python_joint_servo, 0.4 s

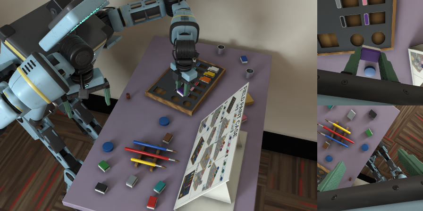R joints 155 44 -84 107 -56 109 -78, 404 -201 325, 0 0 -100, -52 -85 0, 110. L joints 139 48 -105 108 -79 85 -51, 496 234 100, -1 0 -100, 95 -32 -1, 37. Torso joints 354. Base. Camera 974 -687 1060, -38 59 -71, 84 54 -1
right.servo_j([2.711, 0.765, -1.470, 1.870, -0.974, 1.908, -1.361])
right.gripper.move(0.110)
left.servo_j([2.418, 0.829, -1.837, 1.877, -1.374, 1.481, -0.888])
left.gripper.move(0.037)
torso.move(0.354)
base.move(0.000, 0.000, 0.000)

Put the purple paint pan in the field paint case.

left.servo_j([2.371, 0.918, -1.864, 1.793, -1.427, 1.460, -0.783])
left.gripper.move(0.027)
